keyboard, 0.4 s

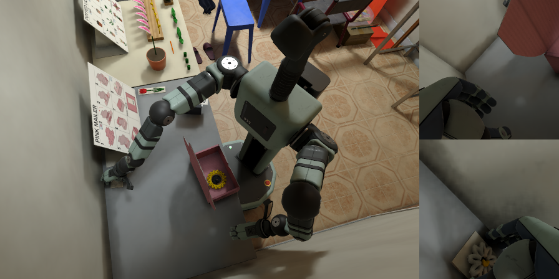R -392 1148 290, -1 100 0, -99 -1 -14, 69, tips 12 -1 105, 17 79 107, 3 81 105, -11 81 102. L 159 1018 75, -11 99 8, 96 9 25, 32, tips 13 -17 105, 17 -62 105, 3 -61 106, -10 -62 102. Base. Camera 1161, 4 91 41, 100 -4 0

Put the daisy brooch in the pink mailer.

R> f2 x10 thumb 1 14 2 index 0 -3 2 middle 0 -4 0 L> x1
